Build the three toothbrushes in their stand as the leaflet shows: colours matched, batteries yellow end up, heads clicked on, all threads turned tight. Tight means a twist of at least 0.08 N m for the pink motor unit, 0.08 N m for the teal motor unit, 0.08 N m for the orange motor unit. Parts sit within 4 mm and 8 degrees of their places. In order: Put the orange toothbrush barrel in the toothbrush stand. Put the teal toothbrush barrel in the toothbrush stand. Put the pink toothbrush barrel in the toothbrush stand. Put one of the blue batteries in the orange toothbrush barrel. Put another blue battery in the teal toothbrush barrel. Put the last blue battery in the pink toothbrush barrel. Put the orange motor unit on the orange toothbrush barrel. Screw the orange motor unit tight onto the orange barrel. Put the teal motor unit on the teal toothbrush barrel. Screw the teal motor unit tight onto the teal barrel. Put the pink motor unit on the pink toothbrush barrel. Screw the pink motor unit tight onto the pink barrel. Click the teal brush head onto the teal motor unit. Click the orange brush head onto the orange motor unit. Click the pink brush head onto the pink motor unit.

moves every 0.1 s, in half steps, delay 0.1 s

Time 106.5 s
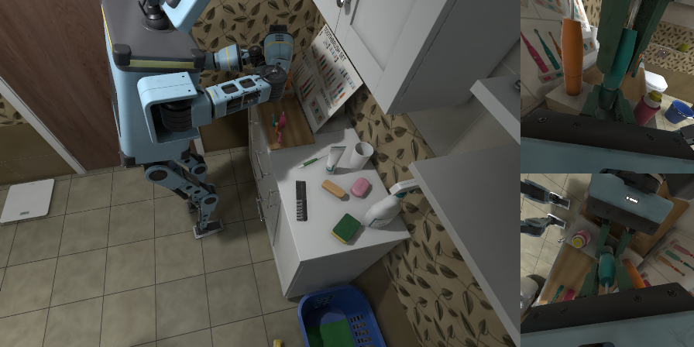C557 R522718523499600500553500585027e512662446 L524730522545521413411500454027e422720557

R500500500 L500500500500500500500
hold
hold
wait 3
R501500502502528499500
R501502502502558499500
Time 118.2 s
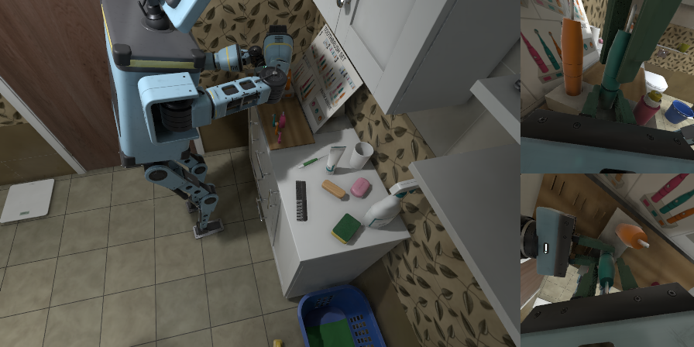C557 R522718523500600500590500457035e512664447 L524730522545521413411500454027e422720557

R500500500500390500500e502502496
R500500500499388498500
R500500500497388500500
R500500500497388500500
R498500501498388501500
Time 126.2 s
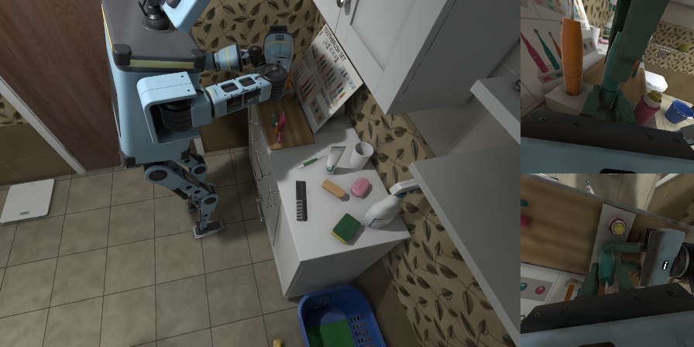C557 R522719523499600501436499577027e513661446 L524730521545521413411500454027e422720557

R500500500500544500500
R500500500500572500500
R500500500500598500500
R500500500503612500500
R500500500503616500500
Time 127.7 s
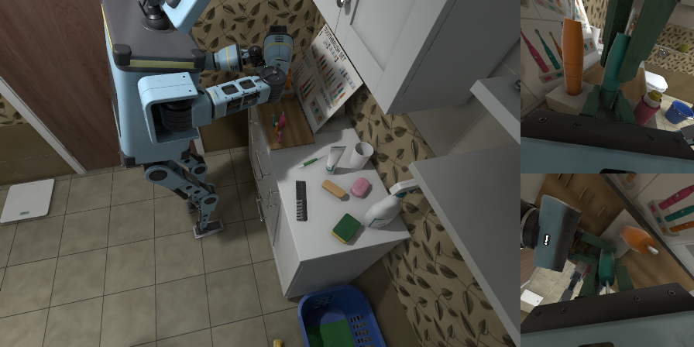C557 R522719523499600499586500450027e512664447 L524730522545521413411500454027e422720557

R503500500503618500500
R503500500502618499500
R502500499502616499500
R503500500502616499500
R503500500502606499500
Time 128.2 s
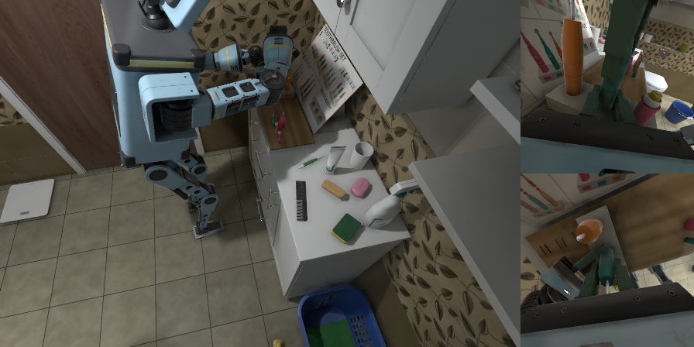C557 R522719523499600500495499400027e511667447 L524730522545521413411500454027e422719557

R503500500502588499500
R503500500502568499500
R502500499502554499500
R502500499502548499500
R502500499503546500500
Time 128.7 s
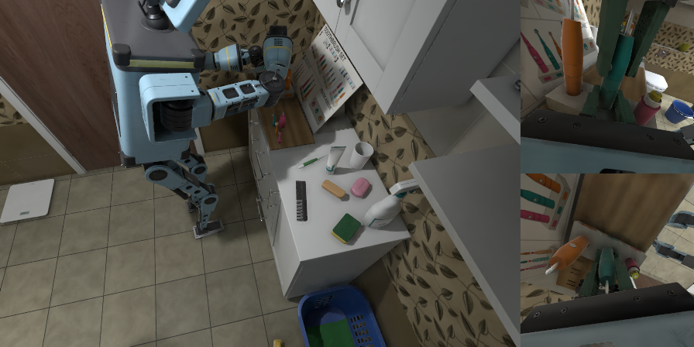C557 R522719523499600500432499427027e510669447 L524730522545521413411500454027e422719557

R501500502501546502500
R501500502500546500500
R500498500502546499500
R500498500502544499500
R500498500500534500500
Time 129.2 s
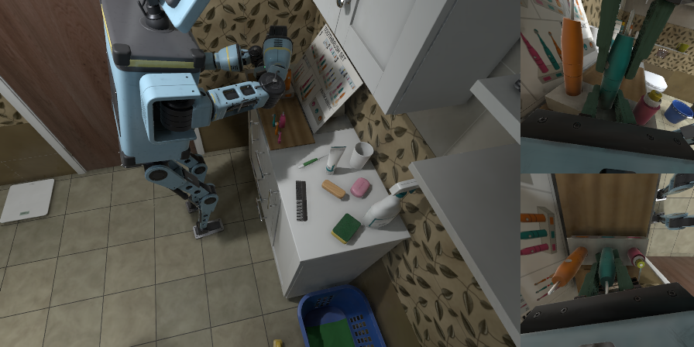C557 R522719523499600500408499462027e510670447 L524730522544521413411500455027e423719557

R501500502500518500500
hold
hold
L500500500500500500513
hold
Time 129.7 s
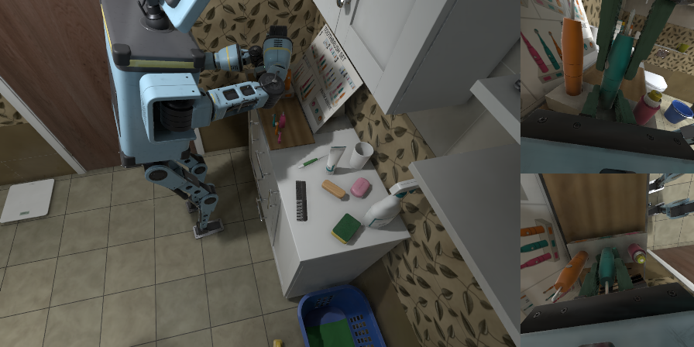C557 R522719523499600500404499473027e510671447 L524730522544521413411500455028e423719557

hold
hold
L500500503
L492496519
R500500500500496500500 L482492536
R500500500500472500500 L478490544
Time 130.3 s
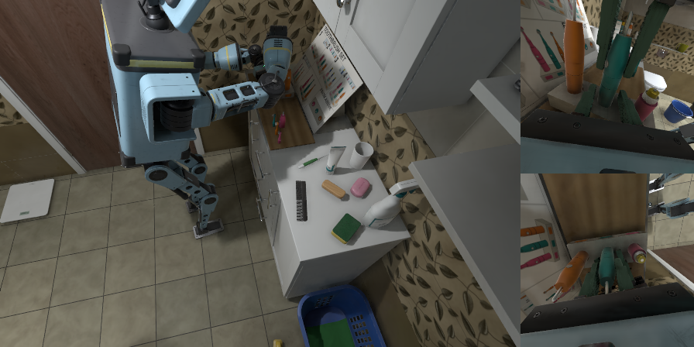C557 R522719523499600500404499472027e510671447 L522729524544521413411500455040e422719558

R500500500500442500500 L481490537
R500500500500416500500 L488494521
R500500500499398498500
R500500500499388498500
R500500500500388500500
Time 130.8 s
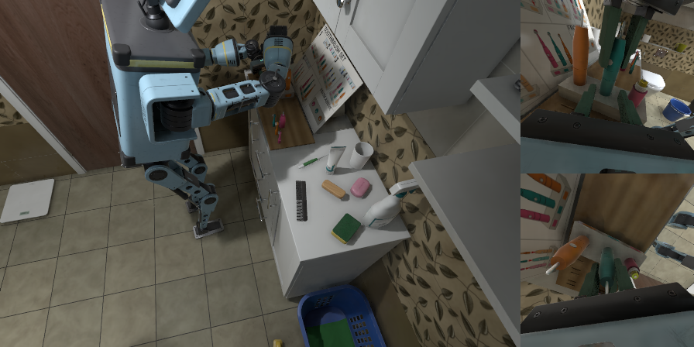C557 R522719523499600500444499417027e511669447 L519728531544521413411500455040e419718562

R502500499498388501500
R502500499497386500500 L500500500
R500500500499386498500
R500500500499388498500
R500500497497388500500
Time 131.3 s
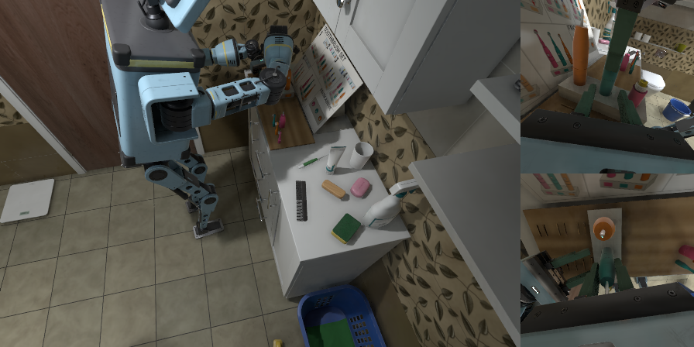C557 R522719523499600500545501411027e511666447 L519728531544521413411500455040e419718562

R502500499497388500500
R502500499499386498500
R502500499499386498500e500500500
R502500499499386498500
R502500499499388498500
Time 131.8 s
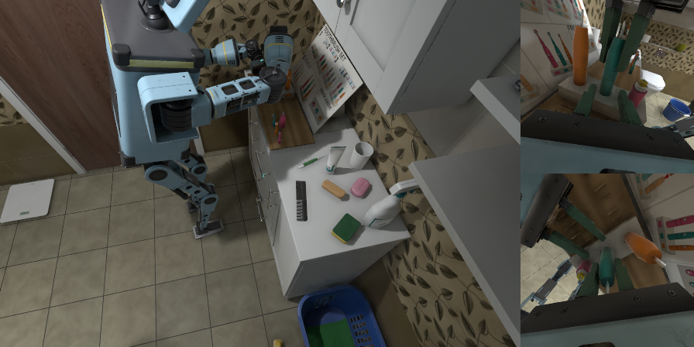C557 R522719523499600500600501496027e512664447 L519728531544521413411500455040e419718562

R502500499499388498500
R502500499499390498500
R500502500499406498500
R500502500499428498500
R501502502499458498500
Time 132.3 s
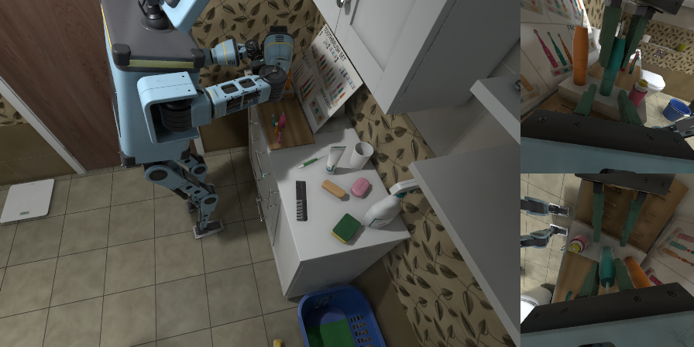C557 R522719523499600500561501579027e512662446 L519728531544521413411500455040e419718562

hold
hold
hold
R502500499500500500511 L482502513500488500500
R502496499 L464502525500474500500
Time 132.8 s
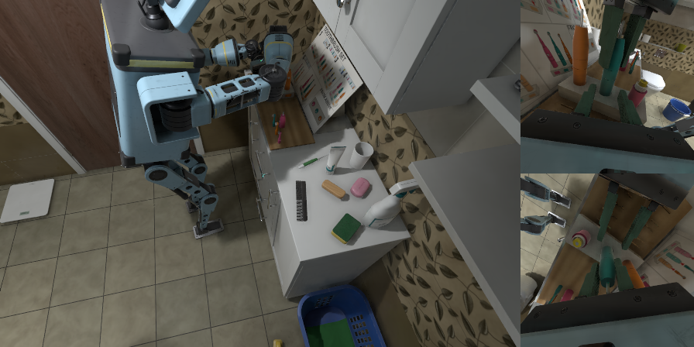C557 R522719523499600500551501586027e512662447 L519728531545521413411500454040e419718562

R500470500 L448500521500464500500
R497438500 L443498508500456500500
R501416494 L444500482500454500500e377526470
R502410483500498500500 L453502461500458500500e393522455
R507424450500486500500 L466500455499466498500
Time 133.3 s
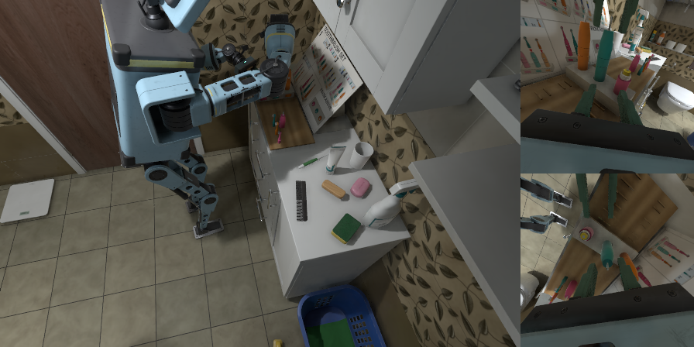C557 R522705522499600500550501586038e513656446 L505728532573522436434500425040e391724560

R511450414500476500503 L478496461500476497500
R512496393500472500500 L489500476500488500500
R513530388498470501500 L498500491
R511554389498470501500
R510562394498470501500
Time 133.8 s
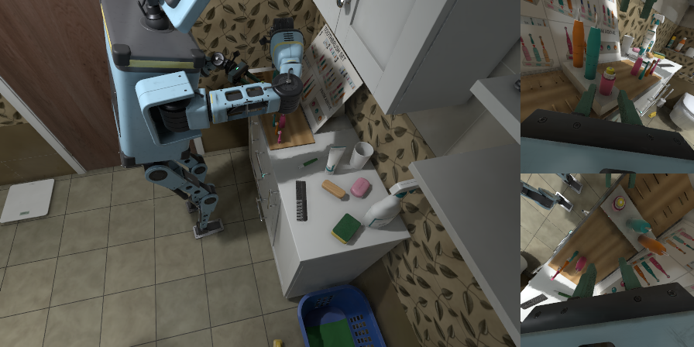C557 R525700497501600500529500596041e523653424 L501728525582521448446500416040e378727552

R510566397498472501500
R509562406498474501500
R508552424498480501500
R506538445500486500500 L500500500
R503522470500492500500
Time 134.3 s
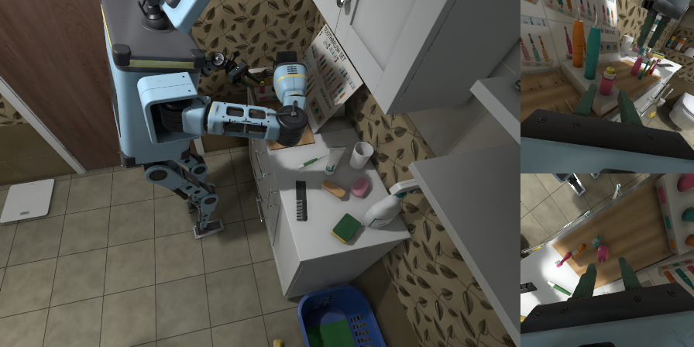C557 R528716473500600500507500600041e525662398 L501728525582521447446500416040e378727552

hold
hold
hold
hold
R503528500 L517504490
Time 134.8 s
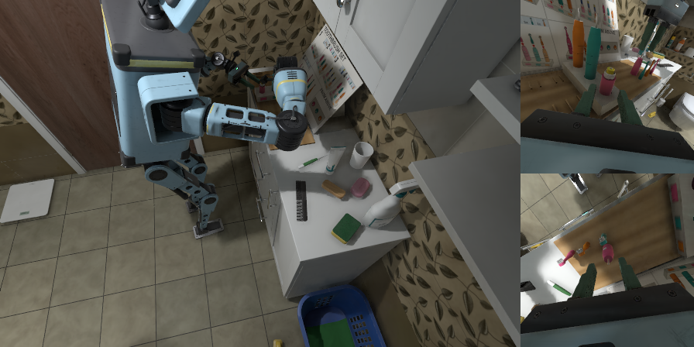C557 R528717471500600500504500600041e524663394 L501728525582521447446500416040e378727552

R505558504498500501500 L531508481
R504572502 L533510480499500498500
R503564500 L525506486
R500554500 L519504486
R498542501 L518504487
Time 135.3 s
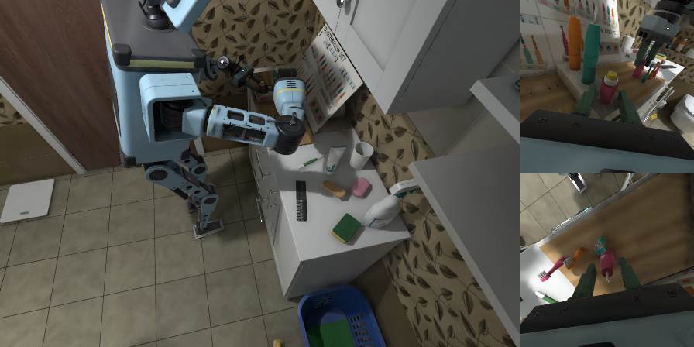C557 R529732471500600500505500600041e523669395 L507730521582520447446500416040e385729550

R500522500 L512504493
R500508500500500500460
R500500500
hold
hold
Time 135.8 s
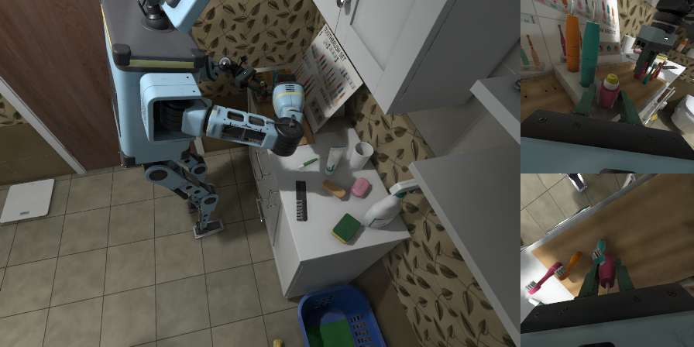C557 R528737471500600499505501600027e522672396 L509730520582520447446500416040e387729548

L500500500500500500460
hold
hold
hold
R500494500
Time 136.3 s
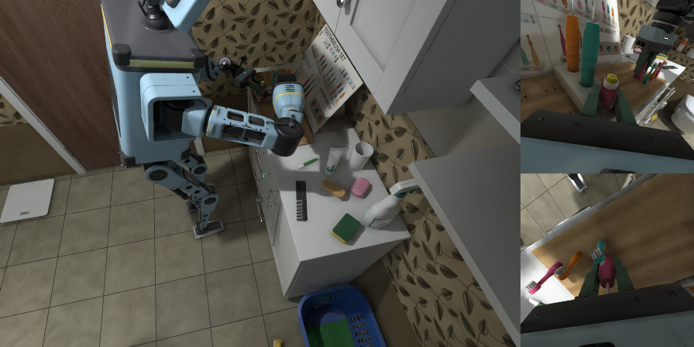C557 R529736471500600500505500600026e522672396 L509730520582520447446500416027e387729549

R500468503500498500500
R496440511500490500500
R483426540500466500500
R469426571500440500500
R462432592499424498500
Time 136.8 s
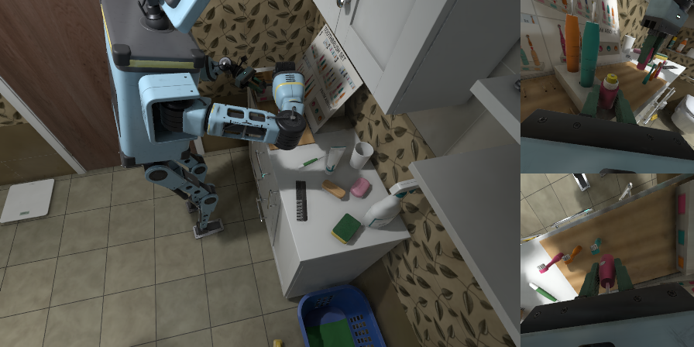C557 R526724477500600500487500599026e524667398 L509730520582520447446500416027e387729549

R458442600499416498500
R454454605499410498500
R452468609499406498500
R452482609499408498500
R454494605500412500500
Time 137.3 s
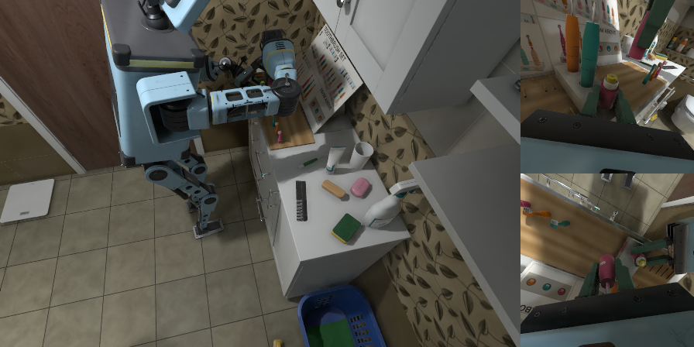C557 R514711505500600500418500557026e522659426 L509730520582520447446500416027e387729548

R464506582500430500500
R477514555500450500500
R490510527502474499500
hold
hold
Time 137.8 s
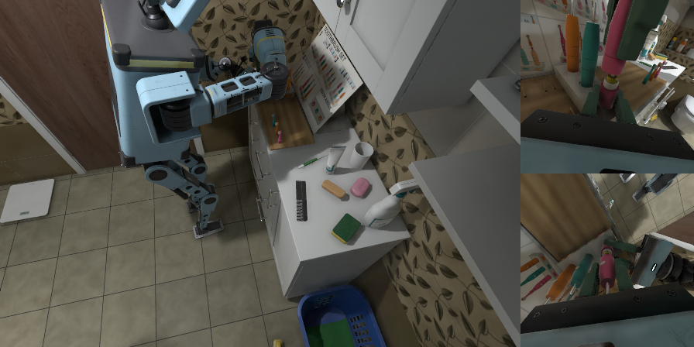C557 R507712521500600500401500513026e514658445 L509730520582520447446500416027e387729548

hold
hold
hold
R500502500
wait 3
R500502500
R499506498
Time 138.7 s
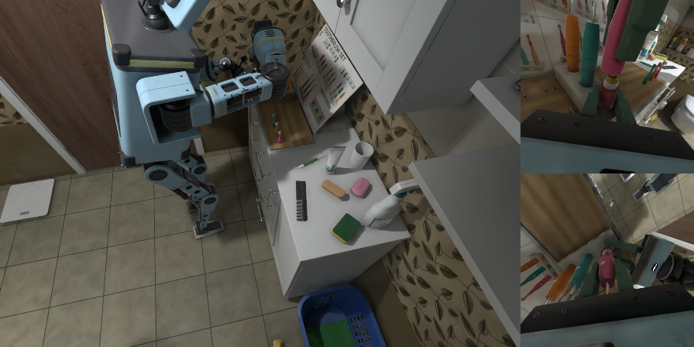C557 R507712521500600500401500513026e514658444 L509730520582520447446500416027e387729549

R498510497
R499512496
R499510496
R499510496
R498510497
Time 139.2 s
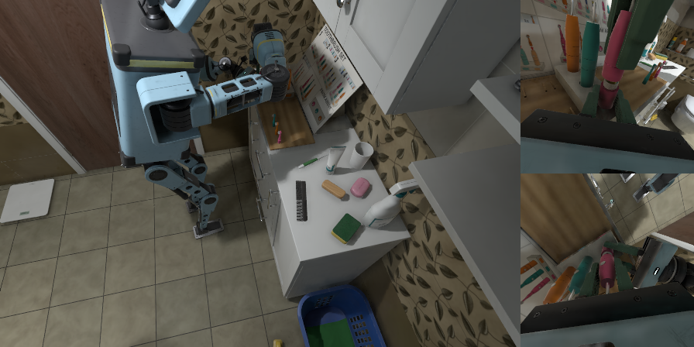C557 R507715520500600500401500513026e514659444 L509730520582520447446500416027e387729549

R499512498
R500512500
R501510502
R500508500
hold
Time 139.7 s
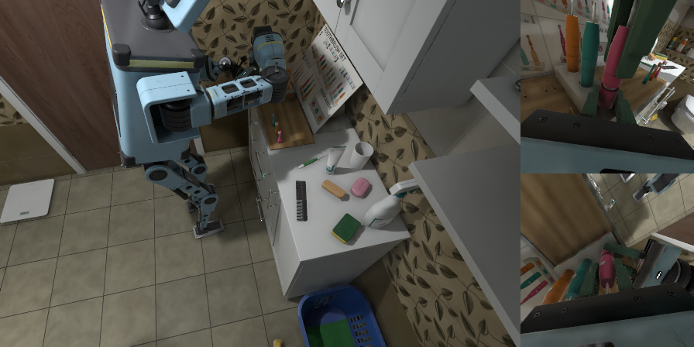C557 R506717520500600500401500513026e514661444 L509730520582520447446500416027e387729549

R500500500
hold
hold
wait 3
R500500500500528500500
R500502500500558500500
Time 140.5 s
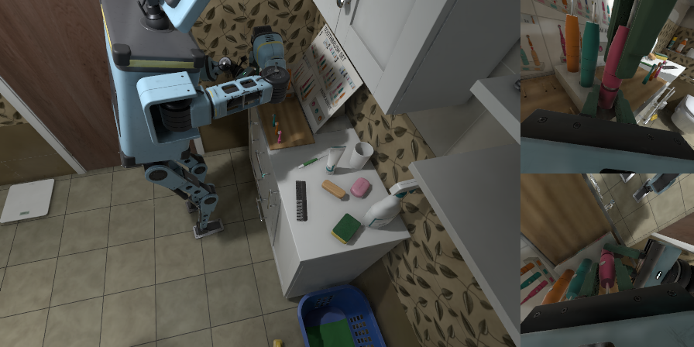C557 R506717520500600500401500516026e514661443 L509730520582520447446500416027e387729548

R500502500501586502500
R500502500501604502500
R500502500501612502500
R500502500503612500500
R500500500504612502500
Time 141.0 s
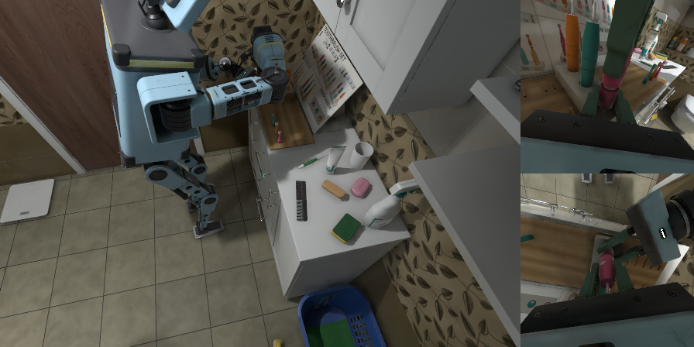C557 R506718520500600500450500587026e514662444 L509730520582521447446500416027e387729549

R501500502504612502500
R501500502504614502500
R501500502504614502500
R500500500504612502500
R500500500503612500500
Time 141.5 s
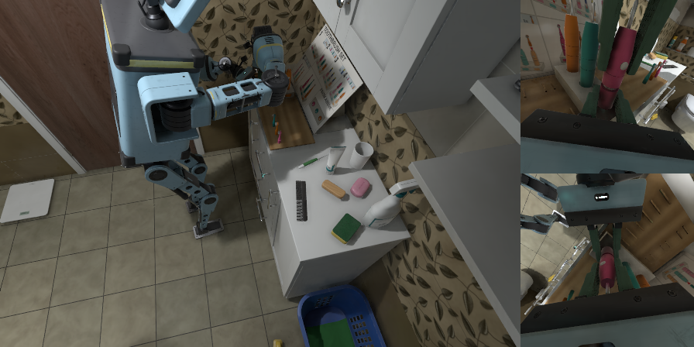C557 R506718520500600500551500586026e514664444 L509730520582521447446501416027e387729549

R500500500503614500500
R500500500503614500500
R500500500504612499500
R500500500504612499500
R500500500503614500500
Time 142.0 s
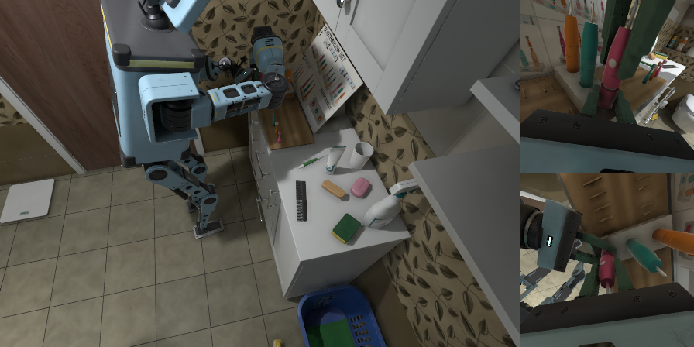C557 R506718520500600501600500498026e513667443 L509730520582520447446501416027e387729549

R500500500503614500500e494520502
R498500501503612500500
R498500501503612500500
R498500501501612502500
R498500501501614502500
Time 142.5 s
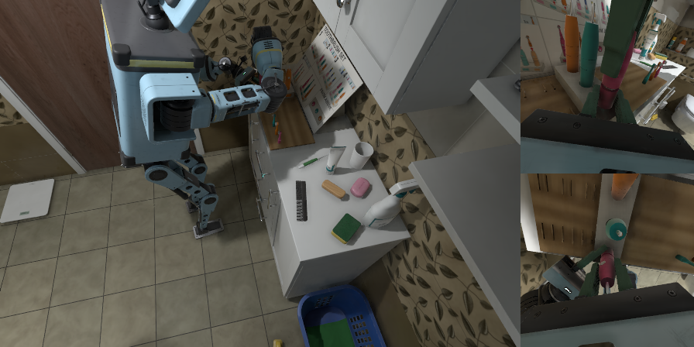C557 R507718520501600501547500412026e512672444 L509730520582520447446501416027e387729549

R497500500503614500500
R498500501503612500500
R497498502504612502500
R497498502504610502500
R497498502503594500500
